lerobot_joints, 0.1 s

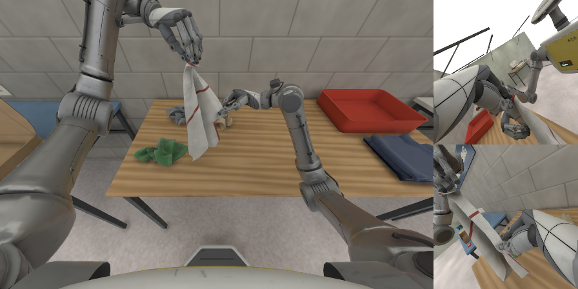R joints 35 21 -9 119 75 -76 54, 583 -16 299, -38 83 -42, 91 42 2, 0, tips 18 45 135, 26 54 136, 9 54 136, -11 51 132. L joints 72 33 -9 80 129 -103 -38, 583 69 475, -28 -48 -83, 42 72 -55, 0, tips 17 -39 135, 25 -54 136, 9 -55 137, -12 -51 131. Torso joints 727. Base. Head 0 49. Camera 135 0 623, 66 0 -75, 0 -100 0
{"right_j1.pos": 35.0, "right_j2.pos": 21.4, "right_j3.pos": -8.7, "right_j4.pos": 118.6, "right_j5.pos": 75.3, "right_j6.pos": -76.4, "right_j7.pos": 54.2, "right_grip.pos": 0, "right_thumb_x.pos": 17.7, "right_thumb_y.pos": 45.5, "right_thumb_z.pos": 134.6, "right_index_x.pos": 26.1, "right_index_y.pos": 53.7, "right_index_z.pos": 135.6, "right_middle_x.pos": 9.0, "right_middle_y.pos": 54.3, "right_middle_z.pos": 136.1, "right_ring_x.pos": -11.4, "right_ring_y.pos": 51.3, "right_ring_z.pos": 131.6, "left_j1.pos": 71.7, "left_j2.pos": 32.6, "left_j3.pos": -8.8, "left_j4.pos": 80.2, "left_j5.pos": 129.3, "left_j6.pos": -102.6, "left_j7.pos": -38.4, "left_grip.pos": 0, "left_thumb_x.pos": 16.5, "left_thumb_y.pos": -38.8, "left_thumb_z.pos": 135.1, "left_index_x.pos": 25.4, "left_index_y.pos": -53.7, "left_index_z.pos": 135.6, "left_middle_x.pos": 9.2, "left_middle_y.pos": -54.6, "left_middle_z.pos": 136.9, "left_ring_x.pos": -11.7, "left_ring_y.pos": -51.1, "left_ring_z.pos": 131.0, "t1.pos": 726.7, "forward.pos": 0.0, "left.pos": 0.0, "turn_left.pos": 0.0, "pan.pos": 0.1, "tilt.pos": 48.6}

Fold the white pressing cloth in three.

{"right_j1.pos": 35.7, "right_j2.pos": 24.8, "right_j3.pos": -8.2, "right_j4.pos": 121.7, "right_j5.pos": 71.1, "right_j6.pos": -78.1, "right_j7.pos": 56.0, "right_grip.pos": 0, "right_thumb_x.pos": 22.6, "right_thumb_y.pos": 81.3, "right_thumb_z.pos": 116.1, "right_index_x.pos": 19.6, "right_index_y.pos": 33.3, "right_index_z.pos": 126.0, "right_middle_x.pos": 5.2, "right_middle_y.pos": 41.3, "right_middle_z.pos": 129.1, "right_ring_x.pos": -11.4, "right_ring_y.pos": 51.2, "right_ring_z.pos": 131.6, "left_j1.pos": 70.9, "left_j2.pos": 33.2, "left_j3.pos": -9.5, "left_j4.pos": 82.4, "left_j5.pos": 126.5, "left_j6.pos": -99.6, "left_j7.pos": -37.1, "left_grip.pos": 0, "left_thumb_x.pos": 21.4, "left_thumb_y.pos": -77.1, "left_thumb_z.pos": 117.0, "left_index_x.pos": 18.7, "left_index_y.pos": -32.1, "left_index_z.pos": 124.4, "left_middle_x.pos": 5.4, "left_middle_y.pos": -41.1, "left_middle_z.pos": 129.6, "left_ring_x.pos": -11.7, "left_ring_y.pos": -51.8, "left_ring_z.pos": 131.0, "t1.pos": 726.7, "forward.pos": 0.0, "left.pos": 0.1, "turn_left.pos": 0.0, "pan.pos": 0.0, "tilt.pos": 48.6}
